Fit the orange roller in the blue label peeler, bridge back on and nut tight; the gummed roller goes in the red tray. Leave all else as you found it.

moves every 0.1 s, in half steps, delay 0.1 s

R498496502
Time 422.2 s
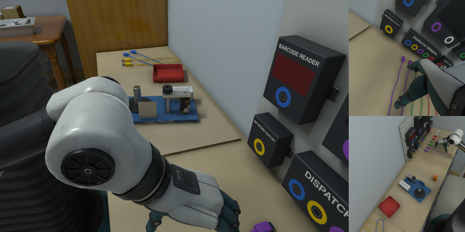C536 R506586297500600500599500514096t515488623i521606624m504606625r487607622l472604602e405559302

hold
Ri501500500r500489501l500498501
Ri502500500m501500500r500458494l502476507
Ri502500500m502500500r502437467l506446496
Rm502500500r503450448l507439468
Rl505462455
Rl501489465
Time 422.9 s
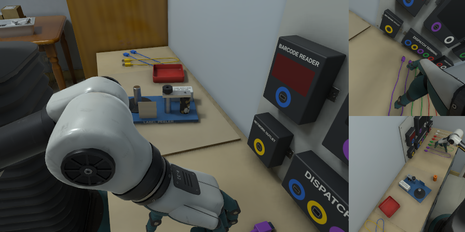C536 R506586297500600500599500514096t515488623i523606624m506606625r490540580l478541586e405559302

Rl500500486
Rr500500495l501500495
R498490502l501501496
R498476502r500501497l500501497e500480500
R498456502e500462500
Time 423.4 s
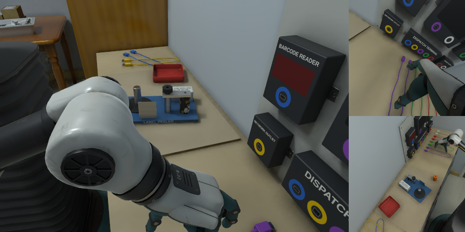C536 R506585297500600500599500514096t515488623i523606624m506606625r490540567l479539560e406558301

R498442502e500450502
R498448504e500452502
R498452504e500454502
R498460502e498456502
R498476500e496464504
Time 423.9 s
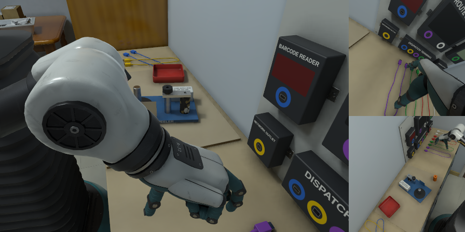C536 R506572297500600500599500514096t515488623i523606624m506606625r490541566l479539560e406546302

hold
hold
hold
hold
hold
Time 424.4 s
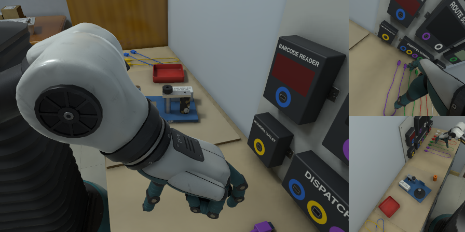C536 R506572297500600500599500514096t515488623i523606624m506606625r490541566l479539560e406544303

B500500501
B496504510
B490510526
B483516544
B478521557
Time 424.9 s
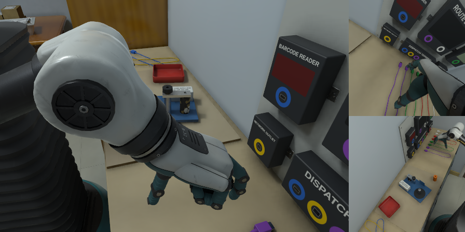C536 R508572306500600501598500518096t515488623i523606624m506606625r490541566l479539560e407544309

B474524565
B474524566
B476522561
B481518549
B487512533
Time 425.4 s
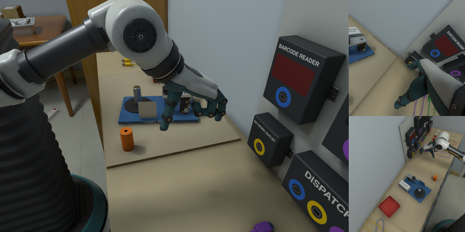C536 R508571351500600500592500540096t515488623i523606624m506606625r490541566l479539560e411544331

B494505515
hold
hold
hold
hold
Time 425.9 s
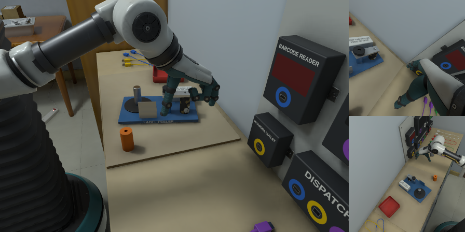C536 R508572358500600500590500543096t515488623i523606624m506606625r490541566l479539560e411544333

hold
hold
hold
hold
hold
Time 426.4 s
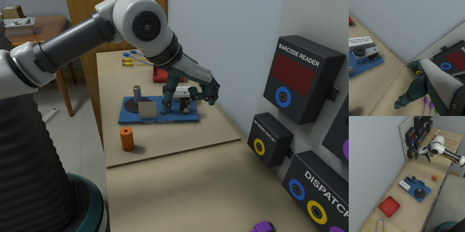C536 R508571359500600500590500543096t515488623i523606624m506606625r490541566l479539560e411544333

hold
R495490510500518500500t500511501i500485501m500488500
R492482519500540500500
R485480537500560500500t500514501i501488500m500488500
R481478551498570500500t500512500i501489500m500488500
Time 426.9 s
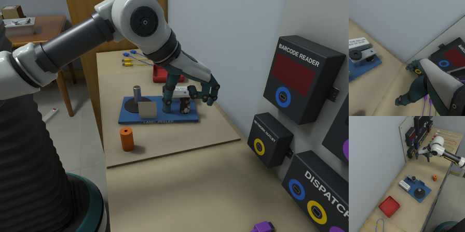C536 R507570361500600500596500527081t515498624i523591625m506596625r490541566l479539560e410548339

R481480561498576500500t500512500i500488500m500488500
R480482566500578500500t500512500i500490500m500488500
R478486568500578500500t500504500m500495500
R476488570498580500500t500503500m500495500
R476490570498580502500t500503500
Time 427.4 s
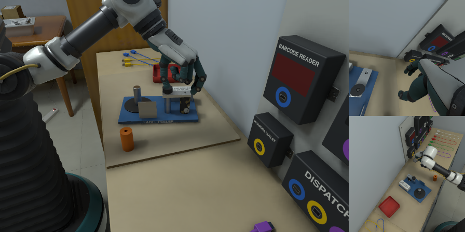C536 R503566376500600501592500460052t515513625i524578625m506581625r490541566l479539560e410554372

R476492570498578502500t500508499i499495499m500495499r500500499l500500499
R476496568498578500500t500502500i500499500m500499500l501500500
R478500566498576500500i500501500
R481508561500574500500
R481512551500572500500
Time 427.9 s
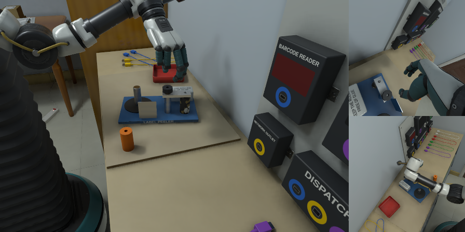C536 R497566393500600500546500411046t515516624i524577625m506577625r490541566l479539559e414544397

R487520535500560500500
R490522523500548500500
R493524511500528500500
R496516504
R498508500
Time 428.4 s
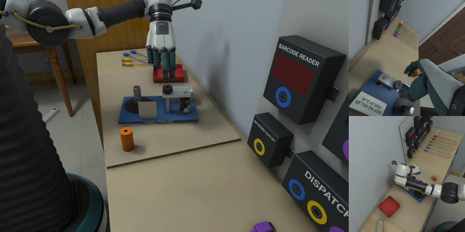C536 R495572400500600499506499400047t515516624i524578625m506577625r490541566l479539559e418537402

hold
hold
R498496502
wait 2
R496496502
R494492501
hold
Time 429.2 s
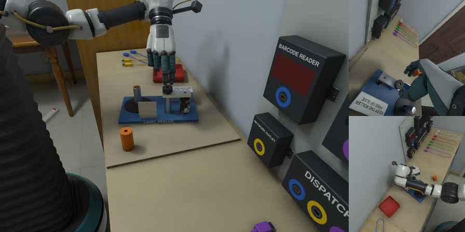C536 R495572400500600500506500400047t515516624i524578625m506577625r490541566l479539559e418537402

R496494502
hold
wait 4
R496510502t500505500i500495500m500495500
R498526502
R498540502t500505500i500495500m500495500
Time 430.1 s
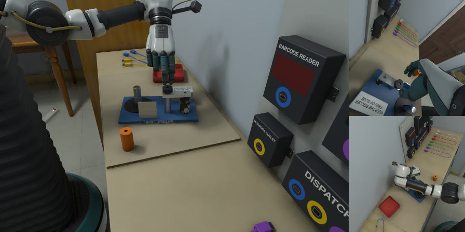C536 R495575400500600500506500400040t515519624i524574625m506574625r490541566l479539559e417537402

R498540500t500504500i500495500m500495500
R496532500t500504500i500495500m500495500
R496520502t500504500i500495500m500495500
R498508502t500505500i500495500m500495500
R496502502t500499500i500495500m500495500
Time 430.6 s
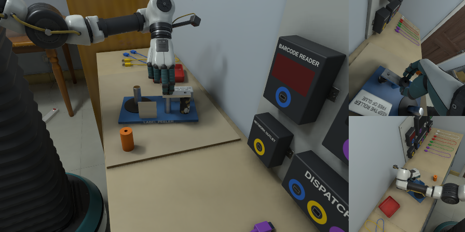C536 R495583400500600499506499400028t515524625i524567625m506567626r490541566l479539559e417538401

Rt500499500i500495500m500497500
R496496502500494500500t500509498i499497499m500496498
R496496504502460500500t502524493i498491497m500490495r500500498l500500498
R496496504502422500500t504537486i498484494m499484492r500500497
R496494502500396500500t504538484i498480492m499481491l500500497
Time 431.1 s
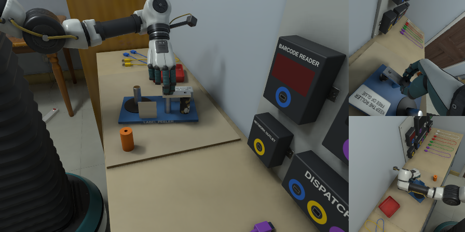C536 R495583401499600501532501405023t516527624i524565625m506564625r490540564l479539558e411546399

R498494500500384498500i497479492r500500497
R498494500500378498500t502532487i497481493m500483493r500500497l501501497
R498494502500376500500t503536484i497480492m501482492
R498494502500376500500i497479492r500500497l500501498
R498494502500378498500l500500498
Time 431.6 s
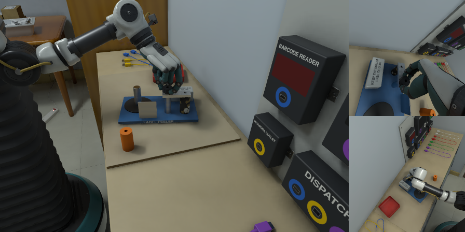C536 R495583400499600500598501481022t516528624i525565625m507564625r491540560l479540554e398560384

R496494504500380498500i496480493r500501497l500500498
R496496504500384500500
R496496504502384500500
R496496504502384502500i497480492r499501499l500501499
R494496503502382502500
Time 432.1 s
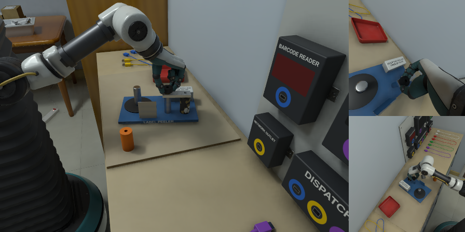C536 R495583400500600499566501575022t516528624i524565625m508564625r490541557l479540552e407557363

R494496503502384502500
R494496501502388500500r500501499l500501499
R494494501502402500500
R494494501500416500500
R494496501500424502500t504534486i497482494m498483492r500501499
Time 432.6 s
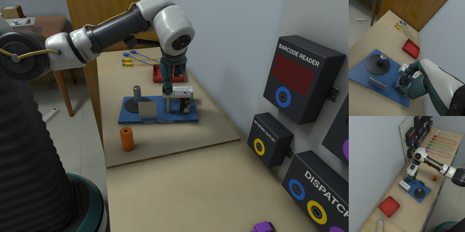C536 R495583401500600500482500598022t515527624i524565625m508564625r490543556l478542551e424541368

R494494501500444502500t504536484i497481493m498482491
Rt504537484
hold
hold
Rt502525492i498487496m499488495
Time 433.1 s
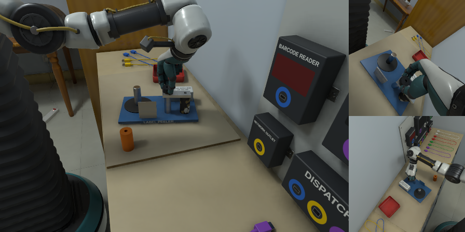C536 R495583401500600500459499591022t515527624i524565625m507564625r490543556l478542551e430532373

Rt501506499i500497499m500497499
Rt500499500i500502500m500501500
R494496499498506500500t500497500i500504500m500504500
R494496499498532500500t500495499i500507500m500507500r500499501l500500501
R496498500500560500500i500505500m500507499r500498504l500498504
R496498500500574498500t500498500m500504500l501497504
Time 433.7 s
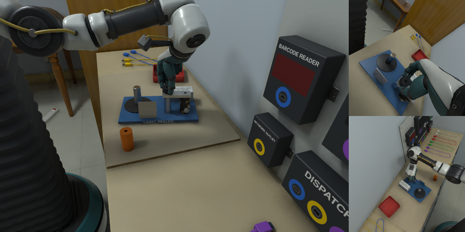C536 R495582401500600500472500596033t515522624i524570625m507570625r490543556l478542551e425539369

R496496500500588498500i499500500r500499506l500499504
R496496502500602500500t500501500m499499500l500500502
R496498502500612500500l500500502
R498498504500616500500t500501500r500500502
R498498504500618500500r500500502l500500502
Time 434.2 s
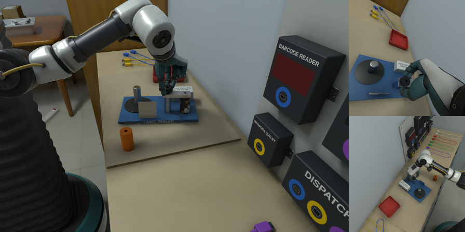C536 R495582400500600499553501585035t515522624i523571625m506572625r490541563l478540556e408556362

R498496504500616498500r500500502
R498496502498616498500r500500502l501500502
R498498502498616500500
R498498502498620502500r500499501
R498498502498622502500l500500501
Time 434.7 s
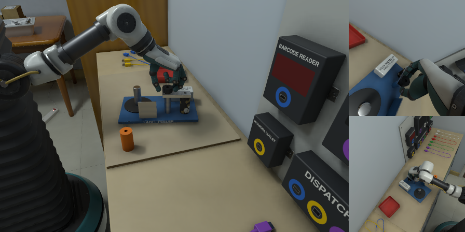C536 R495582400500600501600500498035t515522624i523571625m506571625r490541566l479539559e398561383

R500498502498624500500
R500498504498626500500
R498496504498622502500
R498494502498616502500
R496494500498606502500
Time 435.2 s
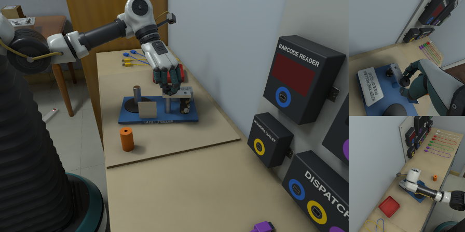C536 R495583401500600501546501411035t515522624i523571625m506571625r490540566l479539560e410547399

R496494500498572500500
R496494500498532500500
hold
hold
hold
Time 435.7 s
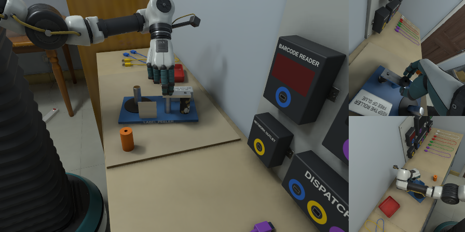C536 R495582400500600500506500400035t515522624i523571625m506571625r490540566l479539560e416539401

Rt500505500i500495500m500496500
hold
Ri500495500m500496500
R496496502500492500500t500501500i501500500m500496500
R496496502500458500500t500499500m500496500
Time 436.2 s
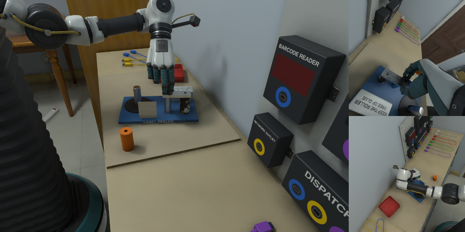C536 R495582400500600500506500400027t515525624i524568626m506568625r490540566l479539560e416539401

R498498502500422500500t500504499i500497499m500499499
R496498500500398500500t501511497i499494498m500496498r500501498l500500498
R496496500500384500500t501518495i498491498m500494497r500500497
R496496500500378500500m500493498r500500497l501500497
R498496500500374500500t500517496i499490498m500493498r500500497
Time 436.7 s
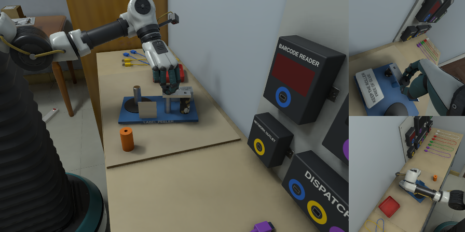C536 R494583401499600500574501433024t516528624i524567625m506566624r490540564l478539558e401556392

R498496500500376500500t500517495i499489497m500492497r500500497l501501498
R498496502500378498500r500500497l501500498
R498496502502382500500r500500497l500500498
R498496502502384500500
R498496502502384500500r500501497l500500498
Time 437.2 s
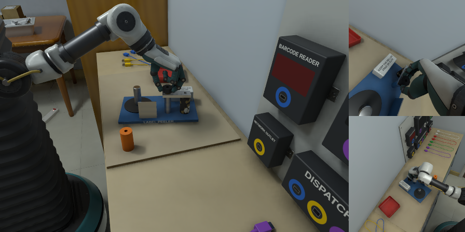C536 R495582400500600499595500532023t515528624i524566625m506566625r491540560l479540554e401561370

R498496504500384500500
R496496504500382502500
R496496502502384502500t501518495r499501499l500501499
R496494502502386502500
R496494502502400500500
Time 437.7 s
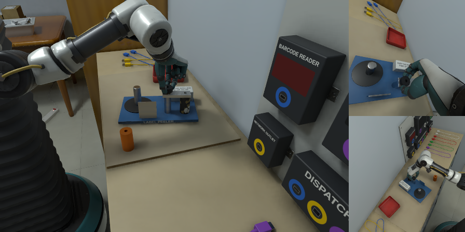C536 R495583400500600499522501597023t515528624i524566625m506565624r490541557l479540552e418547363

R496494502502414500500m500493498r500501499l500501499
R496494502500424500500
R494494501500446500500t502514496i499493498m500495498r500501499l500501499
R494494501500474500500m500495498r500501499
Rt502516495i499492498
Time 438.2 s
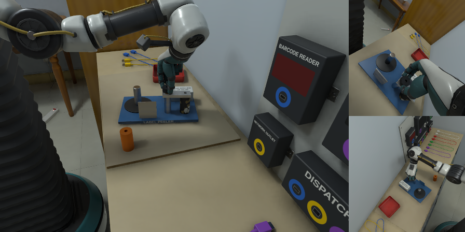C536 R495582400499600500459500591024t515527624i524566625m506565625r490542556l478542551e430532373

Rt502519495i499491498m500494498
hold
R494496501500500500500t502519494
Rt503519494i498491497
hold
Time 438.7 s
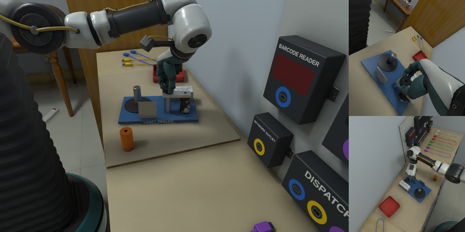C536 R495582400499600500458499591023t514527624i524565625m506565625r490543556l478542551e430532373

hold
R494496501498502498500t502514496i499493498m500495498
R496496502498508498500t501505499i500498499m500498499
R496496502498534498500t500499500i500501500m500501500
R496496502500560500500t500497500i500503500m500504500
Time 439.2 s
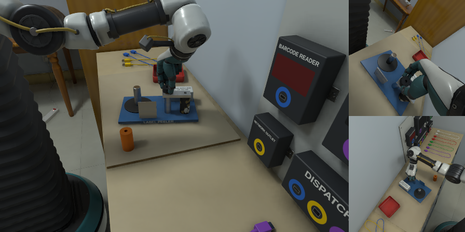C536 R495582401500600500465500594026t514525624i524566625m506566625r490543556l478542551e428535372

R496496500500576500500t500497500i500505500m500505500
R498496500500590500500i500504500
R498498502500604498500t501499500i500503500r500498502l500499502
R496498502500612498500r500499503l501498503
R496496502500616498500r500498507l501498506
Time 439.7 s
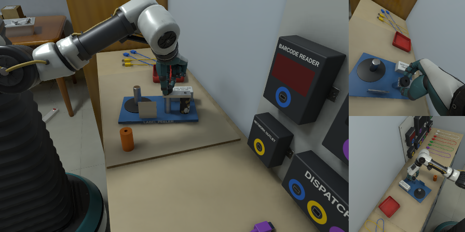C536 R495582400500600500535500594033t514523624i524571625m506571625r490542557l478541552e415550362

R498496502500618500500l500499503
R500498504500616500500m500501500r500499503
R500498504498614500500r500500502l500500502
R498498502498618500500r500500502
R498496500498620500500
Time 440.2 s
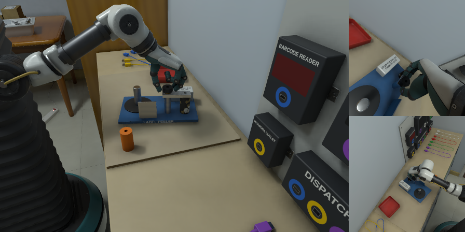C536 R495582400499600501600500508034t514523624i524571625m506572625r490540564l478540557e399561378

R498498502498622500500r500500502l501500502
R498498502496624500500r500500502
R498496502496624502500
R498494502498622502500
R498494502498616502500
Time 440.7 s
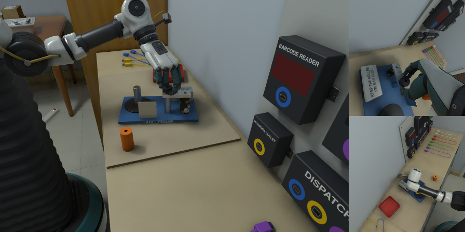C536 R495582400500600501555501417034t514523624i524571625m506572625r490540566l479540559e406551397

R498496502498606500500
R496494500498572500500l500499500
R496494500498532500500
hold
hold
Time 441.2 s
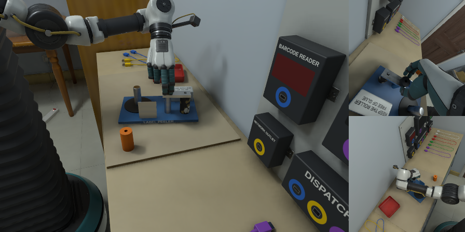C536 R495582400500600499506499400034t514523624i524571625m506572625r490540566l479539559e416539401

hold
Rt501504500i500496500m500496500
hold
Rt500504500i500496500m500496500
R498496500500492500500t500504500i500496500m500496500
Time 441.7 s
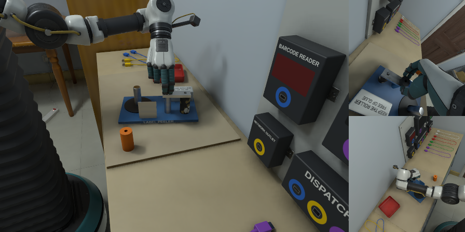C536 R495582401500600500506500400028t515526624i524568625m506568625r490540566l479539559e417538402

R498496500502460500500t500499500i500496500m500496500
R496496502502424500500t500503499i500499500m500499500
R494498501500398500500t501511497i499497499m500497498r500500498l500501498
R496498502500382500500t501519495i499494498m500494497r500500497l501500497
R496496500500378500500t501519495i499491498m500492497l501500497
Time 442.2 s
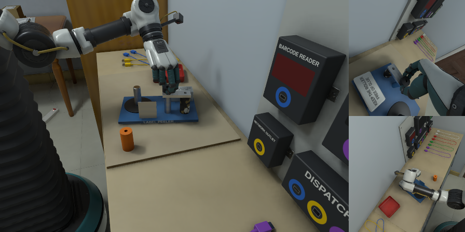C536 R495582401499600501566501425024t516528624i524567625m506567625r490540564l479539558e404553395

R498496498500374498500t500518495i499490497m500491497r500500497l501501497
R498496498500378498500r500500497l501500498
R498496500500378498500r500500497l500500498
R500496500500382500500r500500497l500500498
R500496500500384500500
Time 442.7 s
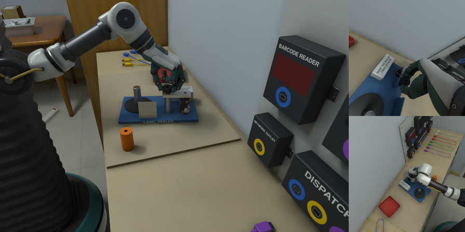C536 R495582400500600499597501523023t516528624i524566625m506566625r491540560l479539554e399561375

R500496502502386500500r500501497l500501498
R498496502502382500500
R498496502502382502500
R500496502502384502500t500518494i498492498r499501499l500501499
R500496502502388502500
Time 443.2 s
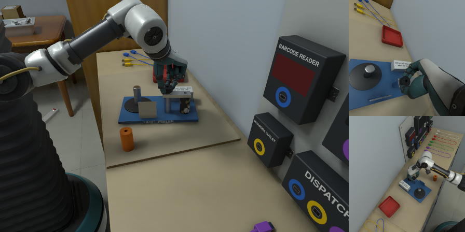C536 R495582400500600499532501595023t516528624i524565625m506566625r490541557l479541552e414551362

R498494502502400500500
R498496502502414500500r500501499l500501499
R498496502500424502500
R498494504500446502500
R498494504500474500500
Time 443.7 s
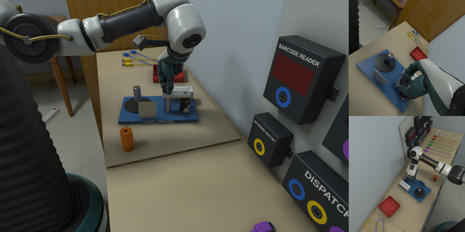C536 R495582400500600500462500592023t516528624i523566625m506566625r490542556l478542551e429533373

hold
Rt498519494r500501500
hold
Rt499512497i499494498m500495498
Rt500503500i500499500m500499500r500499500
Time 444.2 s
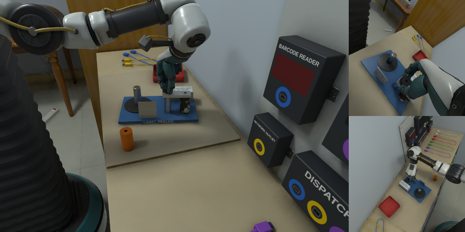C536 R495582400500600500458500591024t516527624i524566625m506566625r490543556l478542551e430533373

R498496504500510502500t501498500i500502500m500501500
R498496502500538500500t500497500i500504500m500504500
R496496502500564500500
R494496499500576500500
R494496499500592500500t500499500i500501500
R496498500500604500500i500501500r500499502l500499501
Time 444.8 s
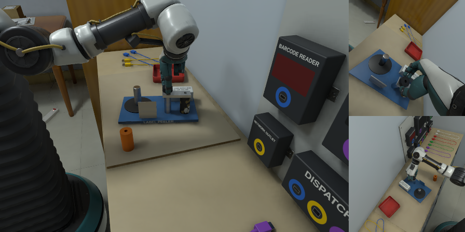C536 R495582401500600500502500600031t516524624i524570625m506570625r490542556l478542551e418547363

R496498502500612500500i500501500m500501500r500499506l501498505
R498496504500618500500t499499500l500498504
R498496504500618500500i500501500l501498504
R500496502500616498500r500500502l500499504
R500496502498616498500r500500502
